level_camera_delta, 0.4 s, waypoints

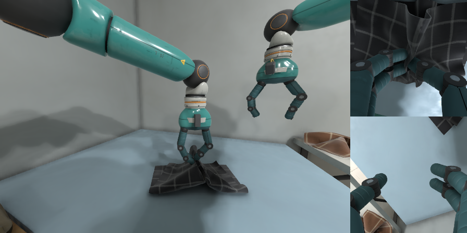R 288 38 348, 1 100 0, -70 1 71, 59, tips 0 -39 146, 12 38 147, -12 38 147. L 56 168 322, 1 100 0, 100 -1 1, 0, tips 0 6 142, 12 -9 145, -12 -9 145. Base. Head -5 8. Camera 197, 0 14 99, 100 0 0

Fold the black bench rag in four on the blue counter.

R500500500500500500501t500499500i500500500m500500500 L500516500t500479487i500518492m500518492 B500500500
